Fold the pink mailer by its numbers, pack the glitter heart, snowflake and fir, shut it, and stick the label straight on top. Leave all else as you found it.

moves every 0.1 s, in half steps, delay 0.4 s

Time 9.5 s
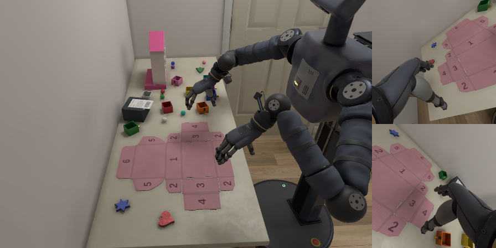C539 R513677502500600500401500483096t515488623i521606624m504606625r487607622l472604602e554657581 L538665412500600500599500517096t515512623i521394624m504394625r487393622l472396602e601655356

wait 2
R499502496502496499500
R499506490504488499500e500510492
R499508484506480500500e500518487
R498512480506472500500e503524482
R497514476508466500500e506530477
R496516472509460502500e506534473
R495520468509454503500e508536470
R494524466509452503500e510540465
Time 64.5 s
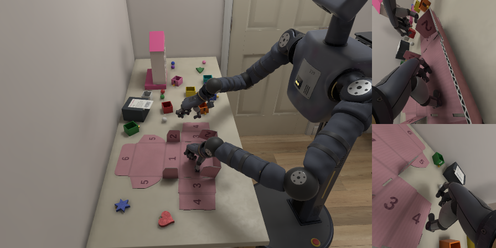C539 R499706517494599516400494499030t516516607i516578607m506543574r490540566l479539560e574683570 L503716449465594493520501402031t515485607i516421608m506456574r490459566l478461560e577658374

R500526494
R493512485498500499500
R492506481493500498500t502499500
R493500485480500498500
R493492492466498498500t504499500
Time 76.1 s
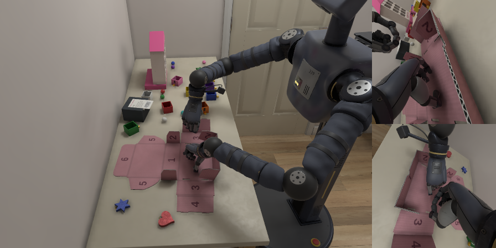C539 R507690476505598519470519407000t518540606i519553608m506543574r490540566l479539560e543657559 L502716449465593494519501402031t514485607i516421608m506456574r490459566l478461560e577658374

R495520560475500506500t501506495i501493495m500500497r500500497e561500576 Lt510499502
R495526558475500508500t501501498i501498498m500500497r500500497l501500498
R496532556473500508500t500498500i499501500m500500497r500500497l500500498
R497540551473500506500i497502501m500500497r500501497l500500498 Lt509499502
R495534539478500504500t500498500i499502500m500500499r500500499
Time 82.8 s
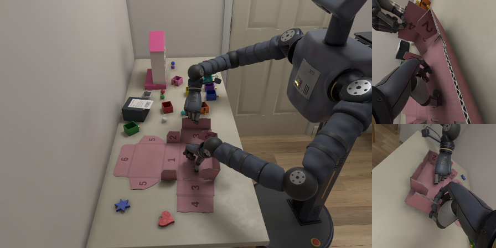C539 R507695496500600500490500401000t518539605i519553607m507545562r490543556l478541551e555658581 L502716449465593494520501402029t515483607i516421607m506456574r490459566l478461560e577658374

R493494477518500499500
R494490466527498498500
R493490462529498498500 Lt506497502
R493492462524500497500i505481482 Li501502501
R493496462522500497500
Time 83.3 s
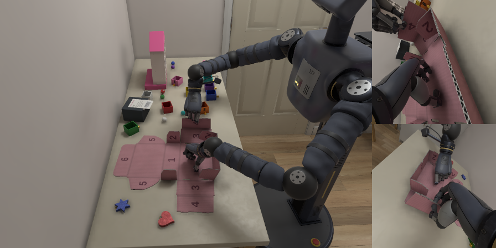C539 R507694495500600503489503401000t518539605i519553607m507545562r490543556l478541551e555658580 L502716449465593494520501402029t515484607i516422608m506456574r490459566l478461560e577658374

R493498462520500498500
R495500462518500497500
R495502462516500497500 Lt506498502
R494506460514500498500t503519488 Lt505498502i501502501
R495508462514500498500
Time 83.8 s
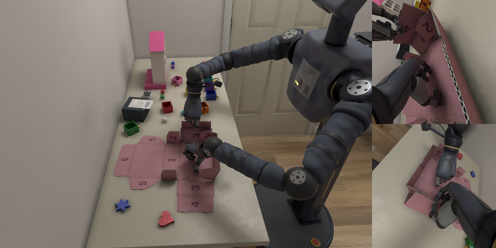C539 R507691487502597526490526404000t518539605i519554607m507545562r490543556l478541551e544654566 L502716449465593494520501402029t515484607i516422608m506456574r490459566l478461560e577658374

R493510462514500498500 Li501501501
R493508483504498499500
R494500521485498500500 Lt505499503
R495498554473500500500
R495500566468500499500 Lt505500503
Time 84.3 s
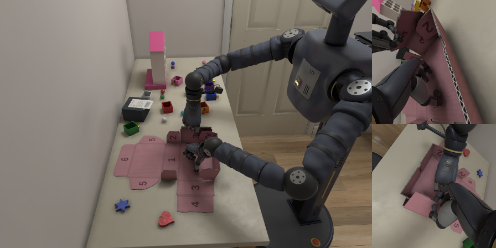C539 R507691478504592540490540409000t518539604i519554607m507545562r490543556l478541551e538651553 L502716449465593494520501402029t515484607i516422608m506456574r490459566l478461560e577658374

R494508564468500499500 Lt504500503
R495514560471500500500 Lt504500503
R495520560471500500500
R495526560469498501500
R496524547475500501500t501510495i502489492
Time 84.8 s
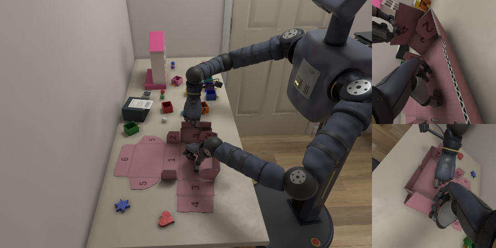C539 R507690487502597524490524403000t518539605i519553607m507545562r490543556l478541551e542653563 L502716449465593493520501402029t515484607i516422607m506456574r490459566l478461560e577658374

Rt500500499i500499500 Lt504501503
R495504504t500498499i500501500
Rt500497499i499503500 Lt503501503
Rt500496501i499504500
Rt500497500i499504500
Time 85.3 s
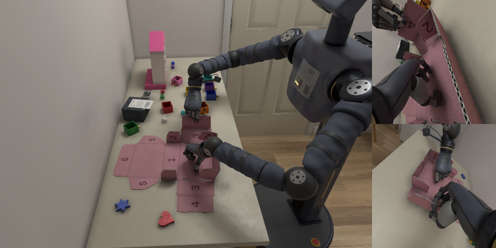C539 R507695500500600500490500401000t518539605i520553607m507545562r490543556l478541551e556658582 L502716449465593493520501402029t515484607i516422607m506456574r490459566l478461560e577658374

Rt500499500i500504500m500499505r500500503l501498502 Li500500501
Rt500499500i500503500m500499506r500500504l500498505
Rt500495501i499506500m500500506r500496505l500498505
R496500499m499500506r500498505l500500502 Lt503502503
R496492499t500493502i499507500m499499505r500500503l501500502
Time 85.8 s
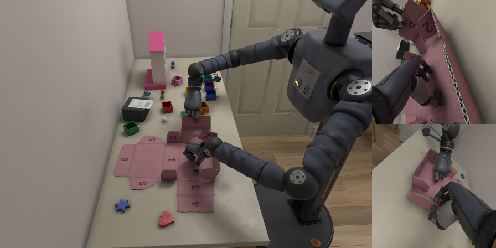C539 R507694500500600500490500401002t518534605i518558607m507545563r490543556l478541551e557658583 L502716449465593493520501402029t515484607i516422607m506456574r490459566l478461560e577658374

R495482497t499495501m500500502r500501503e493486504 Li500500502
R495472497t499493500i499506500m500500502r500500502l501499502
R494464495l500500502
R496470495r500499501 Lt503503503i501499502
R495486497l500500501
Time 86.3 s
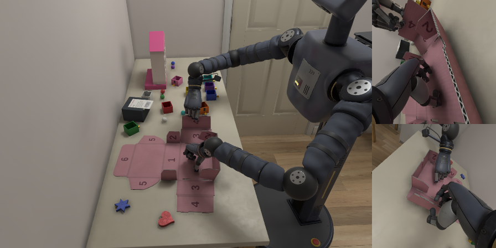C539 R507693500500600500490500401012t518528607i517567607m506543573r490541563l479539557e557657583 L502716449465593493520501402029t514484607i516422607m506456574r490459566l478461560e577658374

Rr500500501
hold
hold
Li500499502
hold
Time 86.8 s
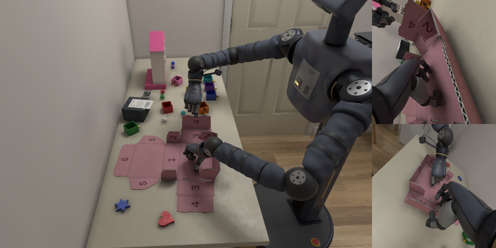C539 R507686499500600500490500401020t517522606i517571607m506544574r490540566l479539559e555654583 L502716449465593493520501402029t514484607i516422607m506456574r490459566l478461560e577658374

R495502497 Lt502504504i500498502
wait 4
Rt500498504i500504506m500500504
Rt501490513i501514515m499505523
Rt500478517i503526516m499528544
Rt499471511i506525509m500554543
Rt500478503i506517501m501554524
Rt499489500m501532505 Lt503504504i500497503
Rt498495499m501514499
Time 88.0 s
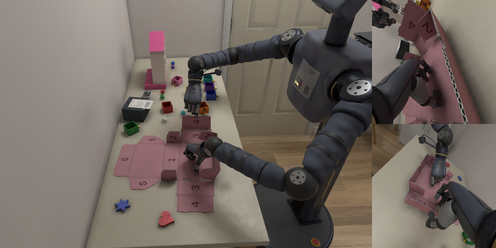C539 R507686499500600500490500401027t517519612i517578616m506544583r490540566l479539559e555654583 L502716449465593494520501402030t513484607i516422607m506456574r490459566l478461560e577658374

Ri501501500
Rm500503500
hold
hold
hold
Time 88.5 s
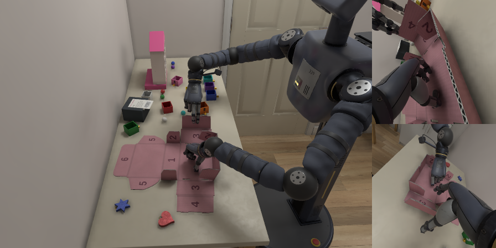C539 R507686499500600500490500401096t516488623i523605624m506603625r490540566l479539559e555654583 L502716449465593494520501402030t513484607i516422607m506456574r490459566l478461560e577658374

hold
Li500496502
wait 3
R488496493501500502500t500514502i500488501m500491500
R480490489501498504500t500518502i500485501m500487500 Lt503505504
R475490487502498506500t500515501i500487500m500487500
R470494484502500508500t500511500i500489500m500487500
R468496483503500510500t500512500i500488500m500488500 Li500496503
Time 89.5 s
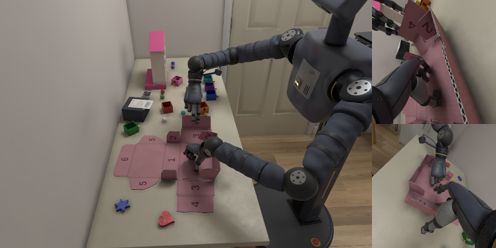C539 R507686499500600500490500401096t515488623i524605624m506606625r490540566l479539559e555654583 L502716449465593494520501402030t513484607i516422607m506456574r490459566l478461560e577658374

R468498483503500511500t500513500i500488500m500488500
R468502483503498511500t500505500i500495500m500488500
R468506483503498511500t500502500i500495500m500495500 Lt504505504
R466508483503500511500t500502500m500496500
R468510483503500511500t501504499 Li500495503
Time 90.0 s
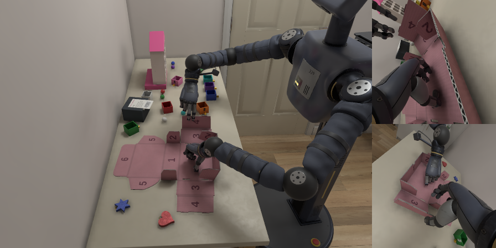C539 R501682496492600502490502400055t515512625i524581625m506584625r490540566l479539559e551653579 L502716449465593493520501402030t513484607i516422607m506456574r490459566l478461560e577658374

R468512483503500511500t502519496i499491498m500491498r500500498l500501498
R468514483503500511500t500504500i500497500m500498500r499500500l500501500
R468514483503498510500t499496501i500502501m500502501r500500501l500500501
R468516483505498509500i500505501r500500501
R469520482503500510500
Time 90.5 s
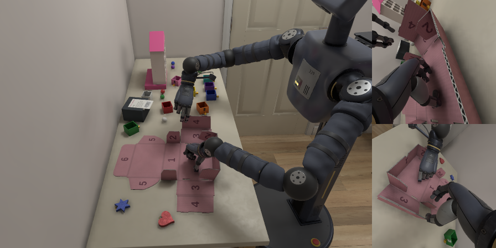C539 R493683492481598506491504401039t515520624i524574625m506574625r490540566l479539559e548653574 L502716449465593494520501402030t513484607i516422607m506456574r490459566l478461560e577658374

R470522484503500510500
R473524487503500510500 Lt504506504
R475522487502500508500
R479524487502498506500 Li500494503
R481524491
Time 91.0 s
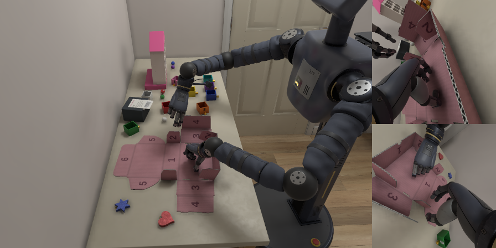C539 R485687487472596509491506401039t515520624i523574626m506574626r490540566l478539560e545654569 L502716449465593494520501402030t513484607i516422607m506456574r490459566l478461560e577658374

R484524494501500502500 Li500494502
R486522496t500502500m500499500
R490526495t501507499i500497499m500497499r500500499l501500499
R490532495t500504500i500496500m500496500r500499500l501500500
R491534497t501508499i500496500m500496499r500500499
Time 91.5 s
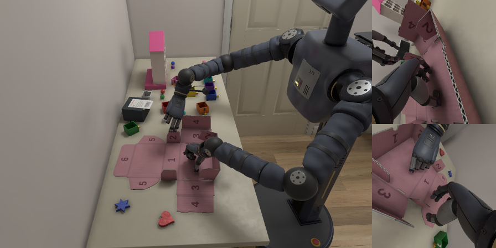C539 R480692485467594510491508401039t515520624i523574625m506574626r490540566l478539560e544656565 L502716449465593494520501402030t513484607i516422608m506456574r490459566l478461560e577658374

R489532497t501519495i499491498m500491497r500500497l500500498
R489530497t500499500i500498500m500499500r500501500l500500501
R491530497t500507498i500495499m500495499r500500499l500500499
R491530497t499494502i501501501m500500501r500500502l500500501 Li500494503
R491528497t499499502i501498501m500497501
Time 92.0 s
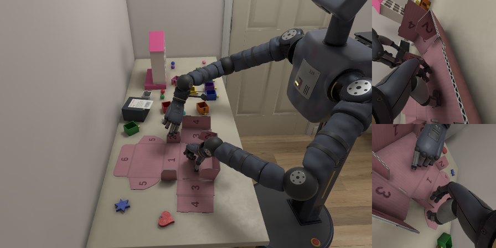C539 R479699484466594510491508401027t516528624i523570625m506570625r490540565l479539559e545658563 L502716449465593493520501402030t513484607i516422607m506456574r490459566l478461560e577658374

R493520498t500498502i500498501
R493514498i500496500m500497501 Lt504507503
Rt501509498i499495499m500496499r500500499l500500499
Rt500501500i500498500m500498500r499500500l501500500
Rt500508498i500496499m500496499r500500499l500500499 Lt505507503
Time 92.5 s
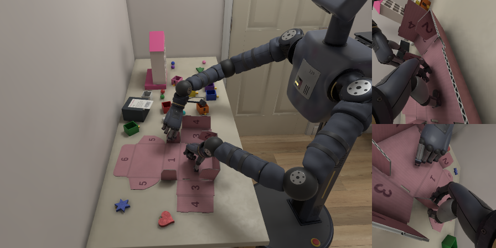C539 R478705484466594510491508401019t515531624i524565625m506565625r490540566l479539559e545661561 L502716449465593493520501402030t513484607i516422607m506456574r490459566l478461560e577658374

Rt499499501i500498501m500498501r500500501l500500501
Rt501509497i499495499m500495498r500500499l500500499
Rt500497501i500500501m500500501r500500501l500500501
Rt500499501i501499500m500499501
Rt500505499i500496499m500497499r500500499l501500500 L505544494
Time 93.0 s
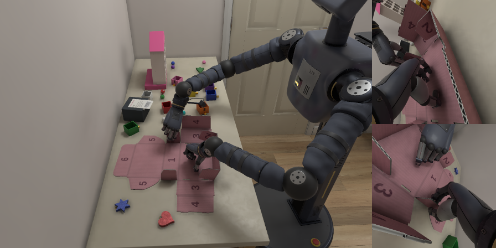C539 R477706483466594510491508401007t515537623i523559625m506560625r490540565l479539559e545661561 L502716449465593493520501402030t513484608i516422607m506456574r490459566l478461560e577658374

Rt502520492i498489496m500490495r500500497l501500497 L505548494t506507503
Rt500500501i500498500m500497500r500500501l501500500
Rt500505498i499496499m500497499r500500501 L504550493
Rt503522490i498489495m499490495r500501498l500501499
Rt506537478i496482491m499483490r500500497l500500497 Li500493503
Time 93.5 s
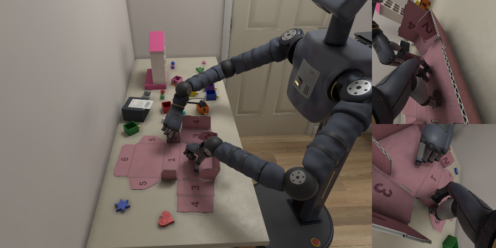C539 R478706483466594510491508401001t515540623i523556625m506556624r490540565l479539559e545661561 L502716449465593493520501402030t513485608i516422607m506456574r490459566l478461560e577658374

Rt506536478i496482491m499483490r500500497l501500497
Rt505536478i495481491m499482490r500500497l501501498
Rt505537477i492483491l501501498 Lt507506502
R496504501502500499500m500483490r500500497l500500498
R504496499505500503500i495481491l500500498
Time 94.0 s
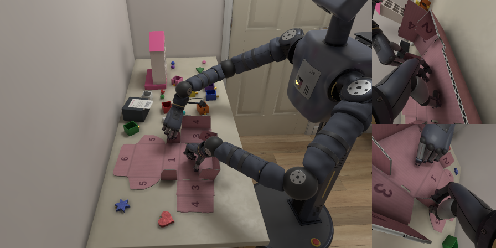C539 R478706483466594510491507401000t516542623i526554624m505554624r490540563l479539557e545661561 L502716449465593493520501402030t513485607i516422607m506456574r490459566l478461560e577658375

R513488496508498506500r500501497l500500498 Lt507505502
R520486496511500507500 Li500492503
R525486494511502507500i493481490r500501498l500501498 Lt507505502
R529486493509504508500
R529488493508504506500t506537477m500484491r499501499 Li499492503
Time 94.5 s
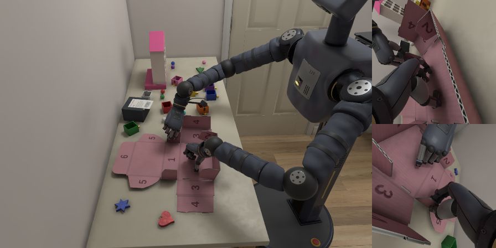C539 R479705483464593512491509401000t515542623i525554625m505554624r490540559l479540553e546661561 L502716449465593493520501402030t514485607i516422607m506456574r490459566l478461560e577658375

R519492494505504503500 Lt508504502
hold
Rr500501499l500501500
Li498493503
R501500498
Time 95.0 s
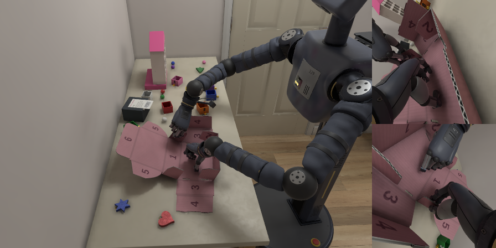C539 R485701482457588520488516402000t515542623i525554625m505553623r490542557l478541551e546661563 L502716450465593493519500402031t514485607i517421607m506456574r490459566l478461560e577658374

R513498496502506499500
R528498496505512503500 Li499494504
R536500493504514505500 Lt508505502
R538506493502512506500 Li499495504
R536510495498510507500
R536516495496510507500i494481489m499485492e518516511
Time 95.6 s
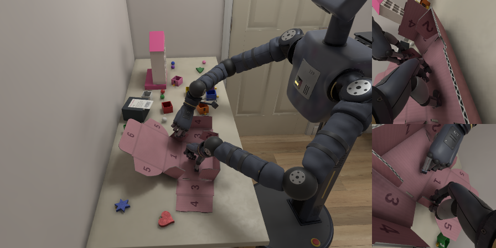C539 R487701482456587522485517403000t515541623i525554625m505553623r490543556l478542551e547661564 L502716449465593493519500402031t514484607i516420607m506456574r490459566l478461560e577658374

R536522495494510508500 Lt509504502i499495504
R532524495494508508500 Li499496504
R522518496497506503500t509538476i496481490m497485492
hold
hold
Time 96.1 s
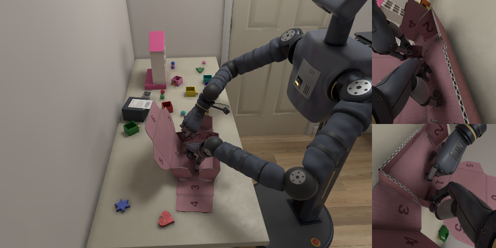C539 R496702481450583526474514405000t514541623i524553624m507554623r490543556l478542551e551665566 L502716450465593494519501402031t514485607i516420607m506456574r490459566l478461560e577658375

hold
R499514496 L502544491i499497503
R499518496 L502536491
R498522499 L503518491
R496522501 L503498491
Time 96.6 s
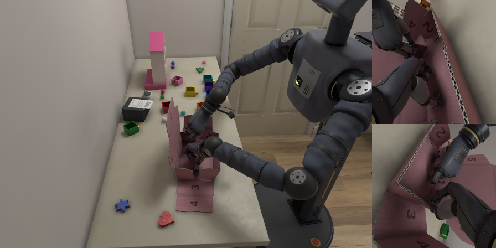C539 R499703481448581525470510405000t514542623i522553624m507554623r490543556l478542551e554668567 L502716450465593494519501402031t514485607i516420608m506456574r490459566l478461560e577658375

L500480494
L497464497t503506505i499495507
R495520506 L498444494502500499500t497506511i500490515
L503432489505502494500t493514514i500484512
L508420477511506488500t494518509i501484504
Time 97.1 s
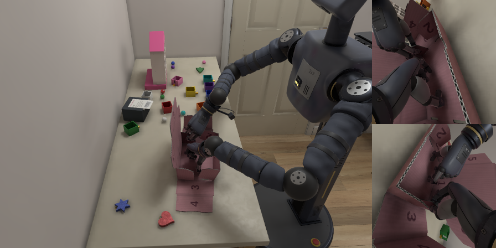C539 R499704480448582525470510405000t514541623i522553624m507553623r490543556l478542551e554669567 L504715449467594493519500402035t522488609i515417610m506456574r490459566l478461560e577657374

L512422465518510482500t498515503
L514432456523512478500t499507500
Rt510538476m498486494 L515448454524514476500t498503499
L516462456526514475500
L516476456526514475500
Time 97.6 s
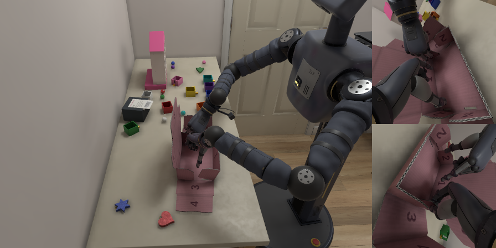C539 R499704480448582525470510405000t514541623i522553624m507553623r490543556l478542551e554669566 L505697445471596499517504402065t517507624i515396624m506456574r490459566l478461560e578651369

L515492454526514475500e507504496
L516506456524514476500t500501500e504506499
L516524457521512479500
L514536462518508482500
L508530477511504488500
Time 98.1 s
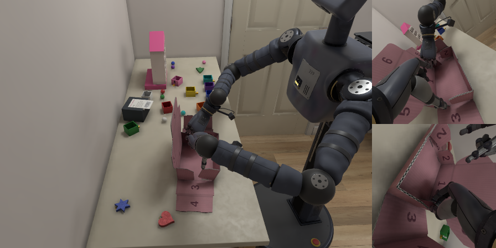C539 R499704480448582525470510405000t514542623i522553624m503553623r490543556l478542551e554669566 L511686434494597524507524403071t515512623i515394624m506456574r490459566l478461560e582648364

L500512492503502495500
L498504501
hold
hold
hold
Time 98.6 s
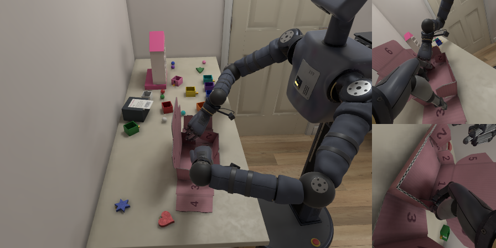C539 R499704480448582525470510405000t514542623i522553624m503552623r490543556l478542551e554669566 L516691425510592539505538408072t515513623i515395624m506456574r490459566l478461560e583652365

Rm502488494 Lt503498501i501498499
Lt530479502i503488495m500499514r500500502
Lt555449491i506479489m498475543r498494531l500500513
Lt553423471i509469478m497424545r494455553l494483537
Lt518413455i508478483m499396509r490406532l484441538
Lt485433460m501420482r493407497l478421510
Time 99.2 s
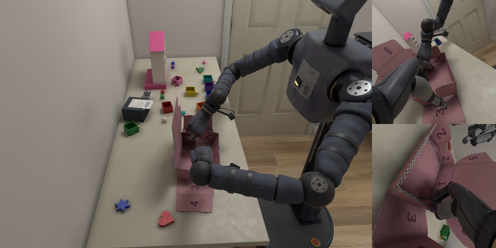C539 R499704480448582525470510405000t515542623i522554624m507553623r490543556l478542551e554669566 L516691425510592538504537407071t518511624i515393623m506456575r490459566l478461560e583652365

Lt476463479i502495494r500448482l487439487
Lt490489493i501496495m500491491r502486489l496474484
Rt507538475m496486493 Lt494496499r502493494l502492493
L496514501t496498499m500499499l501497497
L496540501
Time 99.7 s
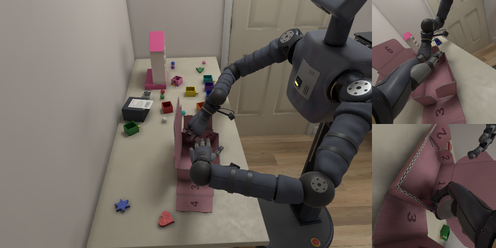C539 R499704480448582525470510405000t516542623i523553624m509553624r490543556l478542551e554669566 L516691425510592538504537407033t566404578i526360602m504351607r481366607l460392598e583652365

L496560499l500499498
L496566499l500498497
L496568501r500500499l500498497
L496566501
L492560500r500501500e490516522
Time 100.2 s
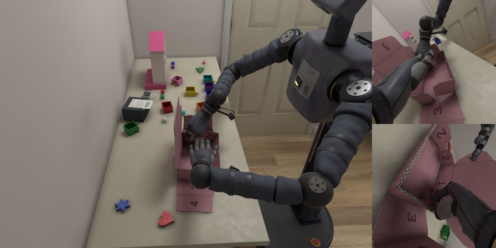C539 R499704480448582525470510405000t516542623i523553624m509553624r490543556l478542551e554669566 L516696425510592538504537407029t556396574i526357597m504346602r483355598l460379588e583653366

L485548500r500501500e482508522
L478536504499500498500r499497496
L473524506501502496500
L475522506500504492500t499500501
L483524507499506490500r500496495
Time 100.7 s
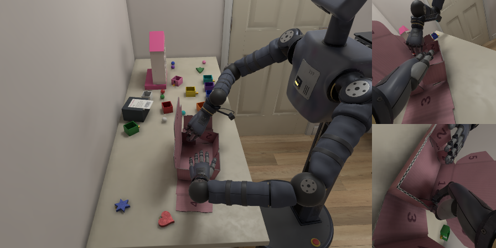C539 R499704480448582525470510405000t516542623i523554624m509553624r490543556l478542551e554669566 L515712425511592538504538407029t555396574i526357597m504346602r483359602l461379588e582660371

L496526507498506486500t500501502
Rt508538476i497482491m496485492 L505530509498506486500t501502502l499498497
L509532508498504486500t501502502
Lt502502502l499498496
Lt500501502l499497496
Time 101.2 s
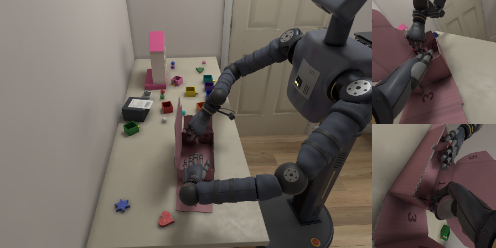C539 R500705480448582525470510405000t516542623i523554624m509553624r490543556l478542551e554669566 L510716427517591539504539408028t554395573i526357597m504346602r483358602l461379588e573660381

Lt500501502l499497495
Lt501501502
Ll499498495
R491512505t505523489i499489495m498491496 L504534499t503502502l499498495
R492510502t500502500i500499500m500499500 L500538500t503502502l499497494
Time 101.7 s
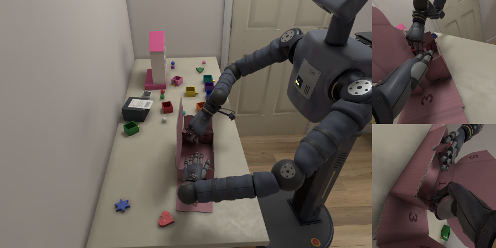C539 R500705480448582525471510405000t515542623i522554624m507553624r490543556l478542551e554669566 L511716428519590538503539408028t553395574i526357597m504346602r483358601l460378587e571660384

R492508500t500499500i500501500m500501500 L500542500t503503502l499497494
R493504498t500498500i499503500m501503500 Lt501502503l499496493
R494502495t501501499i500501500m500501500 Ll499497493
R496500493499500498500t501500499i500502500m500501500 Ll499497493
R498494492t501491500i500508500m500508500r500499502l500499501 L506542498l499497493
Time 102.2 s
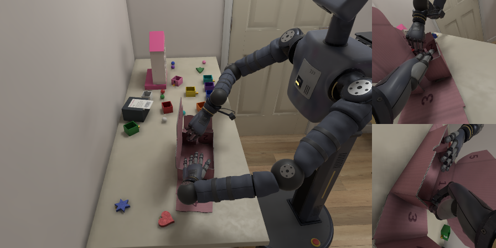C539 R500705480448582525470510405000t515540624i522555625m507554624r490543556l478542551e554669566 L510716428519590539502539408029t557396573i526357597m504346602r483358601l460376584e571660384

R502488493t500483501i501513501m500512501r500497503l501498505 Lt500502504l499497493
R506482492t500490501i501508501m500508501r500498506l500499504 Lt499502504l499497493
R511474488t500491501i501509501m499509501r500499504l501498503 Lt499502504l499498494
R514468485i501506500l501498503 Ll500499495
R520462483t500493500i501507500m499507500r500500502l501499503 Lt498501504l500499496
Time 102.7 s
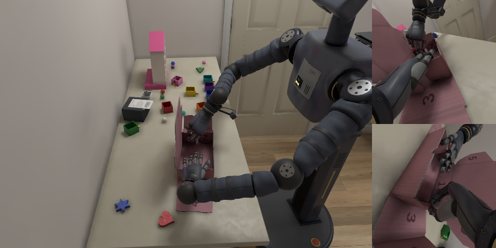C539 R501703480449582525470510405012t516534623i522561625m507561624r490542557l478541552e554669566 L510716428518591539502539408030t558397573i526357597m504346602r483358601l459373579e571660384

R515468487r500500502 Ll500500498
R504484493m500503500r500500502 Lt495501504l500503503
Rr500500502l500500501 Ll500503505
Rr500500502l500500501 Ll500503505
Lt498501503l500502504
